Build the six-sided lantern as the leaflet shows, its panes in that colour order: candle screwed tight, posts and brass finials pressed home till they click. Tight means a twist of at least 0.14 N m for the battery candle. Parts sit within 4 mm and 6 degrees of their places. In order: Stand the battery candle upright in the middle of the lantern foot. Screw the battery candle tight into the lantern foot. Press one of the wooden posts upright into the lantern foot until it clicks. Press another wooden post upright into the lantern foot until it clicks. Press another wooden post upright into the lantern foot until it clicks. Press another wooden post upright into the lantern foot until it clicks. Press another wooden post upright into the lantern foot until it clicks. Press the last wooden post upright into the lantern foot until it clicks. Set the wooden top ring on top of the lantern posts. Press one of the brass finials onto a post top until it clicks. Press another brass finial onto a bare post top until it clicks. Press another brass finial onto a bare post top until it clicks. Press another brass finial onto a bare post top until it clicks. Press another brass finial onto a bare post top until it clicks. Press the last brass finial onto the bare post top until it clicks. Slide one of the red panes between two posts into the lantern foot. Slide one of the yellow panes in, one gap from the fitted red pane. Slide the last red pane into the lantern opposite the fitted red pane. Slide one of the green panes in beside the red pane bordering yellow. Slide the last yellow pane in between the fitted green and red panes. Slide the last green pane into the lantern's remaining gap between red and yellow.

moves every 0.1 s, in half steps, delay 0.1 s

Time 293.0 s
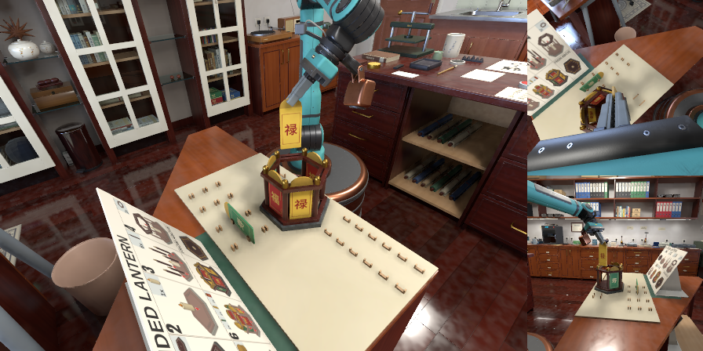C536 R514562415436577493489500599003

R501524503
R501528503
R501528503500500500500
R501522503
R501518503
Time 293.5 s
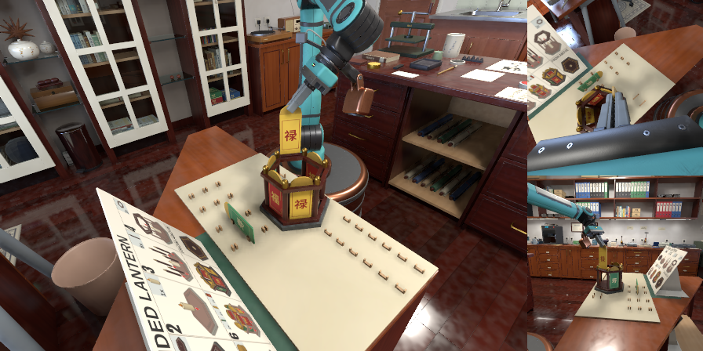C536 R514567415435576493489500599003

R501514503
R501510503
R501506503
hold
hold
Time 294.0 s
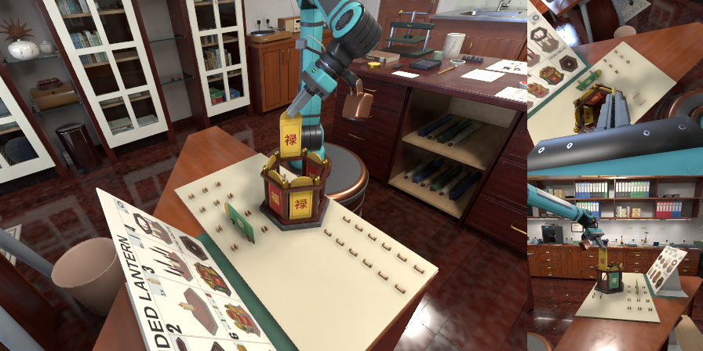C536 R514570415436576493489499599003

hold
R499518502
R499540502
R499560502
R501568503
R500572504
